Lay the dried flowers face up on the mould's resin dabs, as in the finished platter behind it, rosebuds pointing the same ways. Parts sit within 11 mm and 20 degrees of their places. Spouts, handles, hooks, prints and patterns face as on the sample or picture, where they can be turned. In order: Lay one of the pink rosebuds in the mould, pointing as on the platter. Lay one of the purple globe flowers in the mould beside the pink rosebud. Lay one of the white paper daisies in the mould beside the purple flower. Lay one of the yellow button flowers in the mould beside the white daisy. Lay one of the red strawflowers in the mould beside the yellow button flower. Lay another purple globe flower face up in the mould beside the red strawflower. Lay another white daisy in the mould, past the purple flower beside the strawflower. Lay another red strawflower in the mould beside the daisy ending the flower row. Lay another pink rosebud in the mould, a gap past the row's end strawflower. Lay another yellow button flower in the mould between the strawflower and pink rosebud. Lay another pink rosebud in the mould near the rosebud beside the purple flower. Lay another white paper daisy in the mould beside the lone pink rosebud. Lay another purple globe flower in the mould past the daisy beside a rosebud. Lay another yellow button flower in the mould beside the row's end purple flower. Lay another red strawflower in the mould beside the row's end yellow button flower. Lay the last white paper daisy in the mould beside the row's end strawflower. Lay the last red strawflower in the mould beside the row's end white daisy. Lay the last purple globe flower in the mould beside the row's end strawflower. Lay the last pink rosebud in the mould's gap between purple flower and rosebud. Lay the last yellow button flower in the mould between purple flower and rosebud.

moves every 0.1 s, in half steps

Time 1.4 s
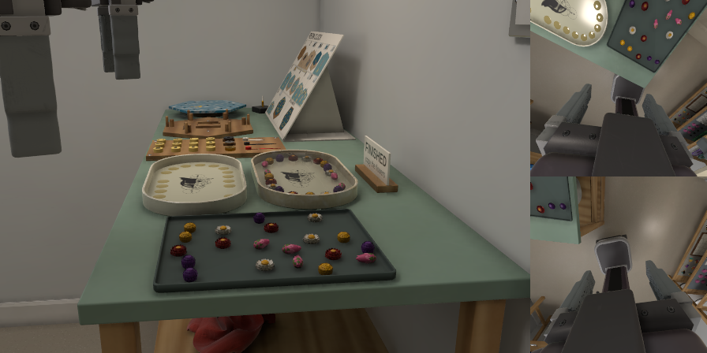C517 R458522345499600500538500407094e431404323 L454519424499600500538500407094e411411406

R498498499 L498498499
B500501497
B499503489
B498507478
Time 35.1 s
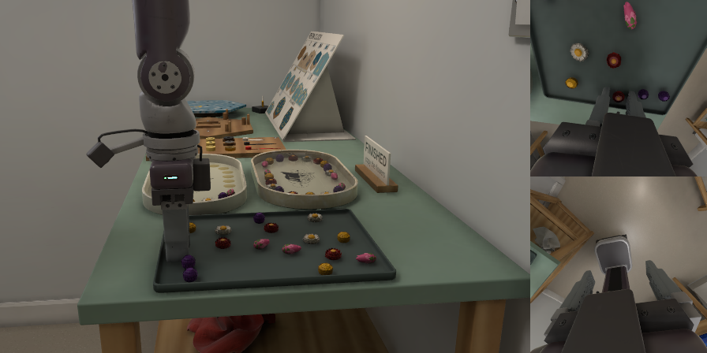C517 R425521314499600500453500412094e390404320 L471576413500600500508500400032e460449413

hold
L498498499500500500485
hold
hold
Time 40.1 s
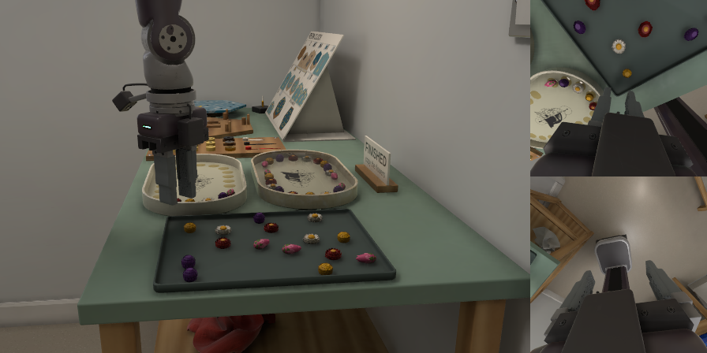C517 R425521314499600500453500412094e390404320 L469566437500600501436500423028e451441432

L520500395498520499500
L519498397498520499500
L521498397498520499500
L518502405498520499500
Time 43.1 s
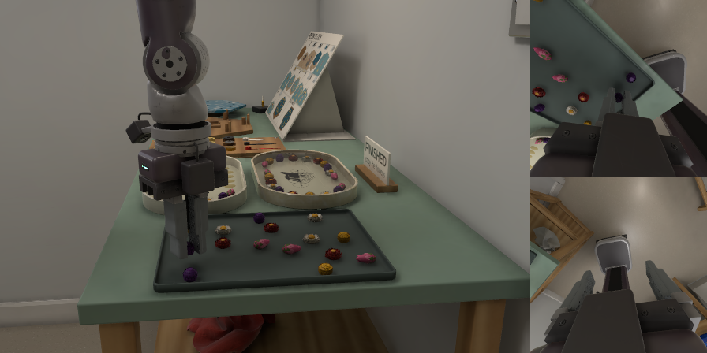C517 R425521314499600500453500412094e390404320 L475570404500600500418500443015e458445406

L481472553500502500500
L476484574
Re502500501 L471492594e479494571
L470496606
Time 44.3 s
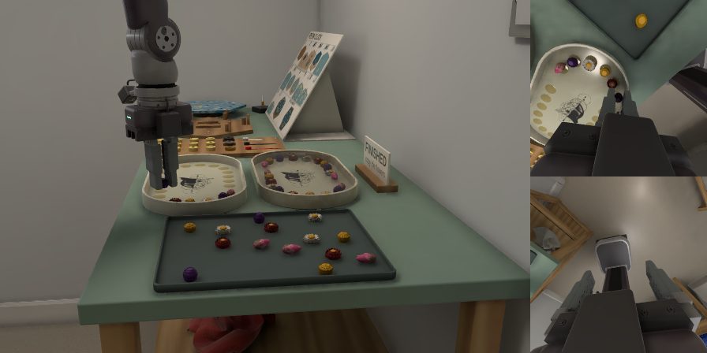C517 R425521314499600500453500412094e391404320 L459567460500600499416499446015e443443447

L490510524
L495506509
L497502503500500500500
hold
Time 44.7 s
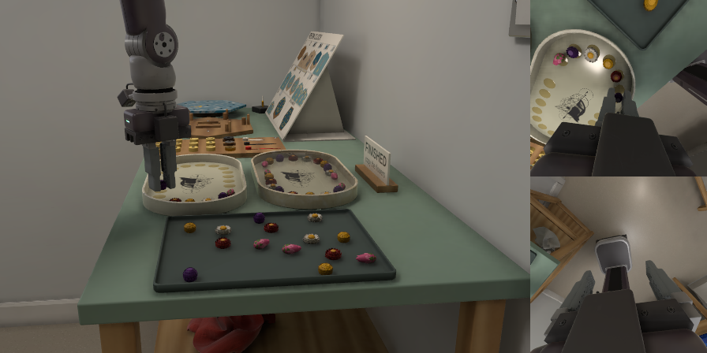C517 R425521314499600500453500412094e391404320 L458569463500600500416500446015e443445449

hold
hold
L499512497
L499524497
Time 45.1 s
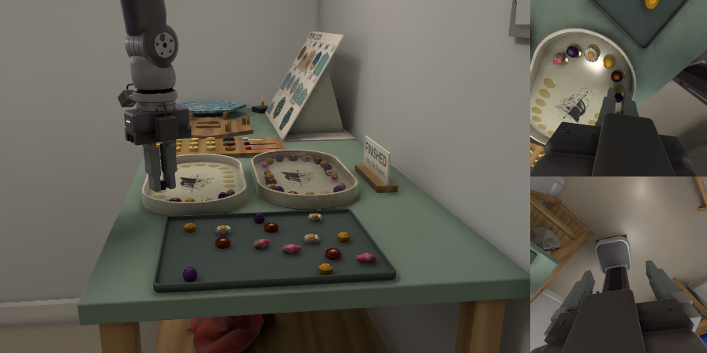C517 R425521314499600500453500412094e391404320 L458570463500600500416500446015e443446450

L498526499
L498518499
L498510499
L498504499500500500506
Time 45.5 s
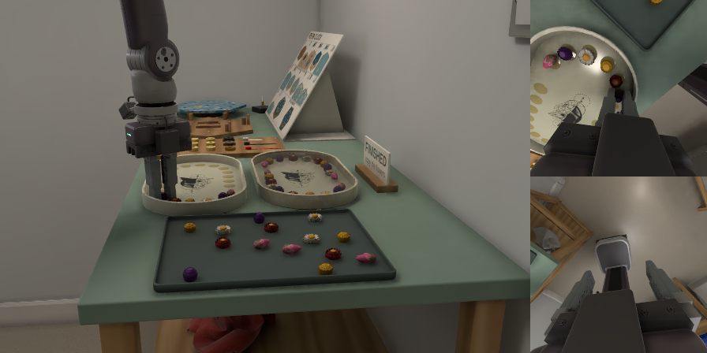C517 R425521314499600500453500412094e391404320 L458575463500600500416500446015e444450451

hold
hold
hold
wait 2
L499478497
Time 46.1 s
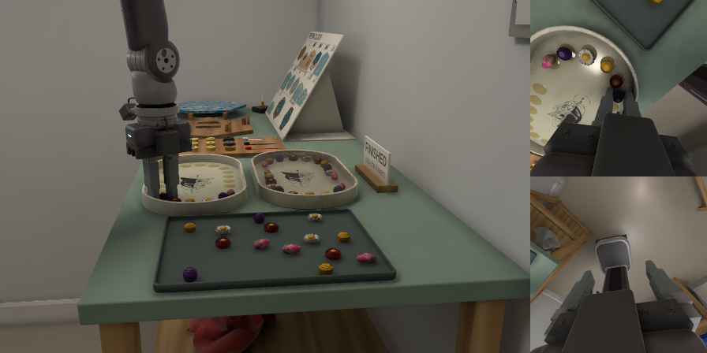C517 R425521314499600500453500412094e391404320 L458575463500600499416500446021e444450451

L499458496
L506456489
L515466480500504500513
L528480465500506500500
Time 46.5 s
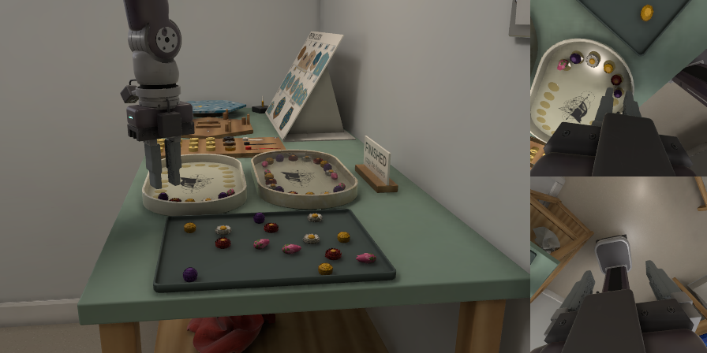C517 R425521314499600500453500412094e391404320 L460567460500600500415500448033e443443447

L540490450500506500500
L550496436500506500500
L557498428500508500500
L560498425498508499500
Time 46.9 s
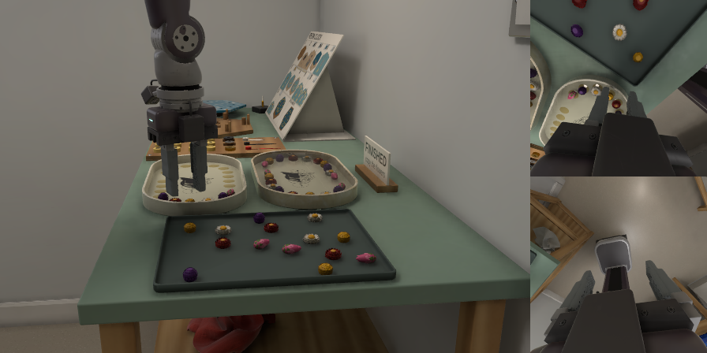C517 R425521314499600500453500412094e391404320 L471566447499600501412500452034e450443438

L560498425498506499500
L556500430498506499500
L548504438499508497500
L536514453499506497500
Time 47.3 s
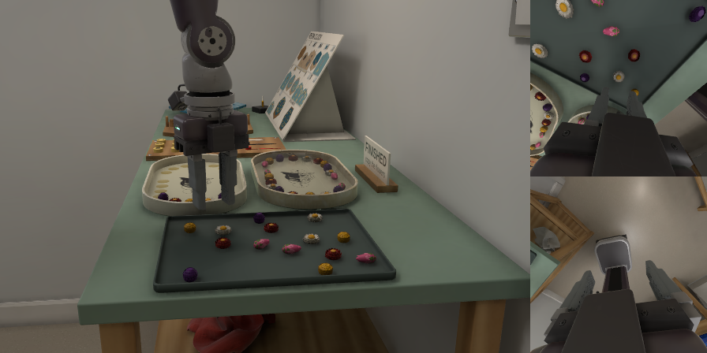C517 R425521314499600500453500412094e391404320 L483567434500600501410500456034e457444427

L526522466498506499500
L513520481
L504510493
hold
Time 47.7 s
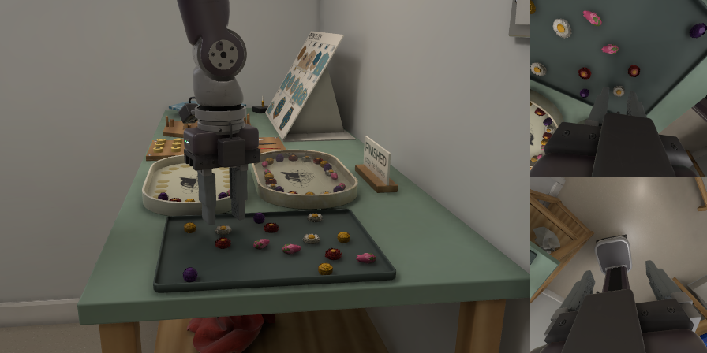C517 R425521314499600500453500412094e391404320 L485571431499600500409499458034e460449425

hold
L498496499501500498500
hold
L498498499
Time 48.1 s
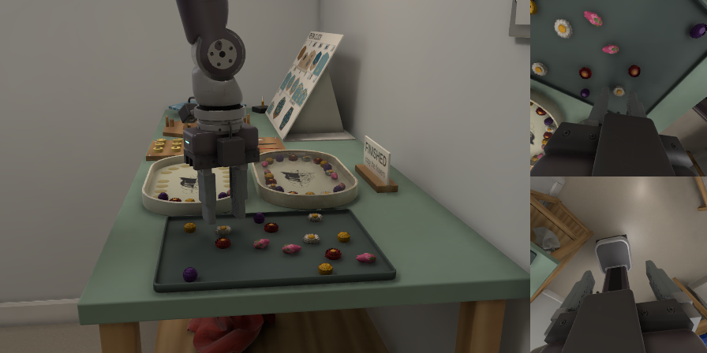C517 R425521314499600500453500412094e391404320 L485571431500600500409500458034e460449425

L496500499
L496512499
L496522499
L496522499
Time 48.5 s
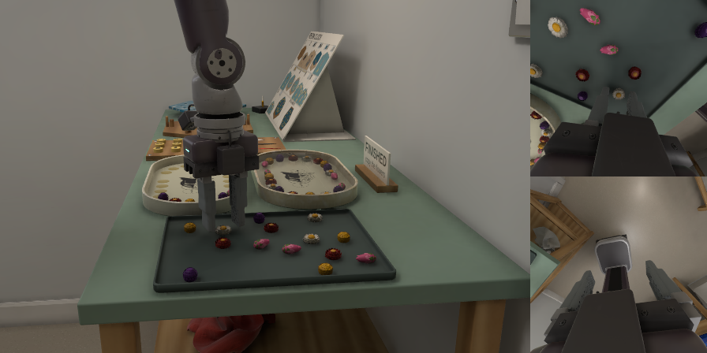C517 R425521314499600500453500412094e391404320 L485574430500600500409500458034e461451425

L498514499
L498506499
hold
hold
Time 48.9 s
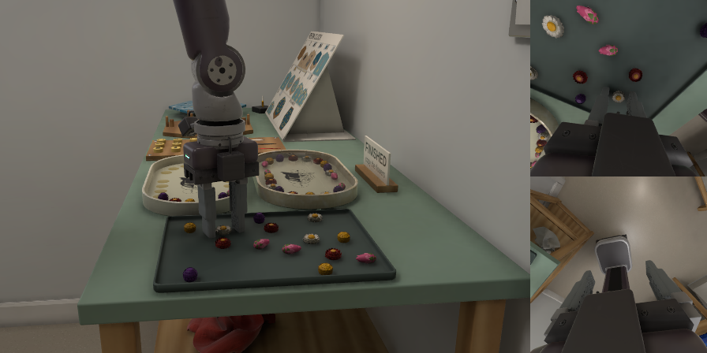C517 R425521314499600500453500412094e391404320 L485576430500600500409500458034e461453425

L498498499500500500484
hold
hold
hold
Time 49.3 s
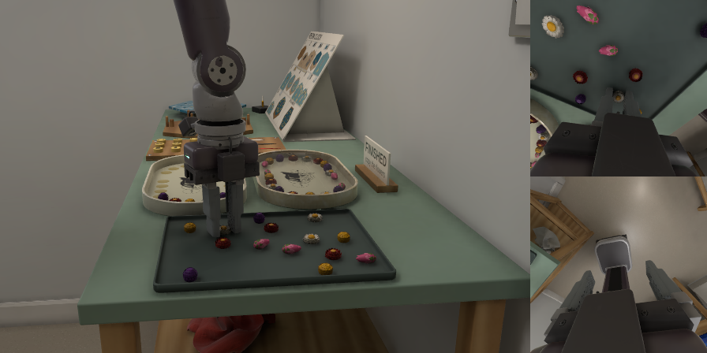C517 R425521314499600500453500412094e391404320 L485576430500600500409500458021e461453425

hold
L496498501500500500497
hold
L498498499
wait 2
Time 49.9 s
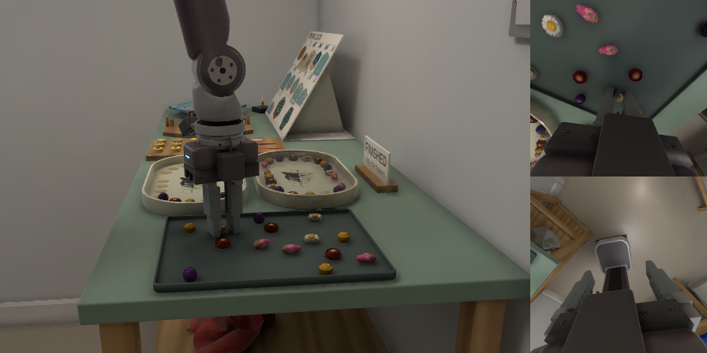C517 R425521314499600500453500412094e391404320 L485576431500600500409500458020e461453425

hold
L498482499
L496464501
L488456511501504498500
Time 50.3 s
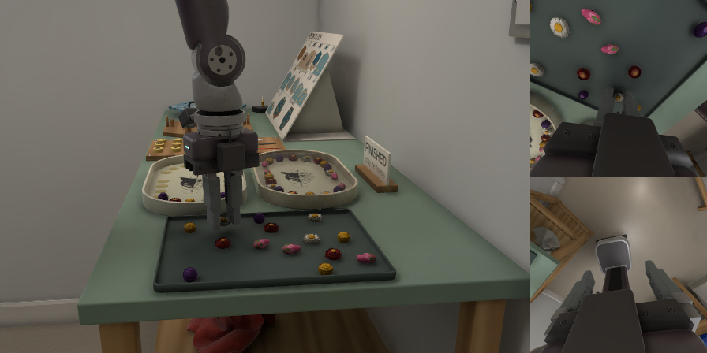C517 R425521314499600500453500412094e391404320 L485571431500600500409500459020e460450425

L480460523500508500500
L467472542500512500500
L455484561500516500500
L442492576500518500500
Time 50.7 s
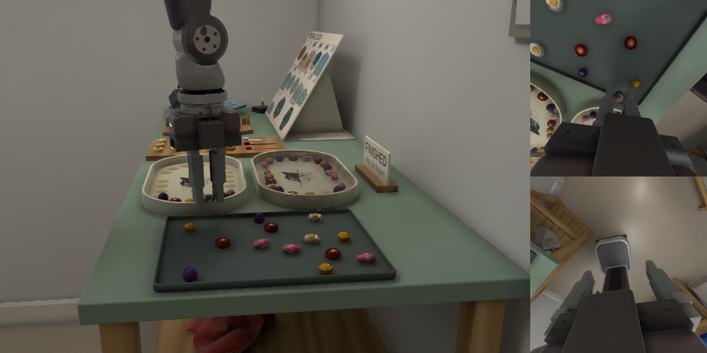C517 R425521314499600500453500412094e391404320 L478567441501600499405500468020e455444431

L434498586502518501500
L433500590502518501500
L433498588502518501500
L437500583502518501500
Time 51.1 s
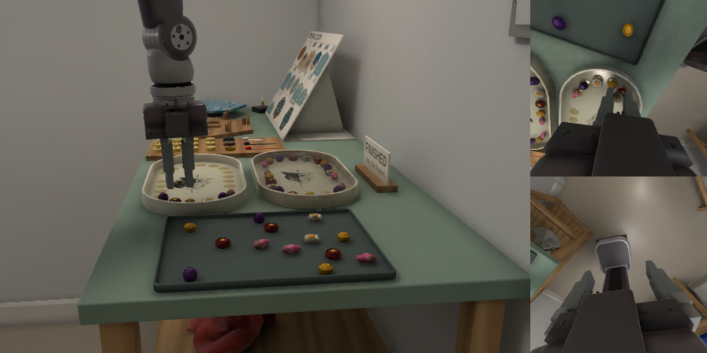C517 R425521314499600500453500412094e391404320 L465566459501600499402501480020e447443444

L443502572502516501500
L457508555501516503500
L471512539501514503500
L483512520502508501500
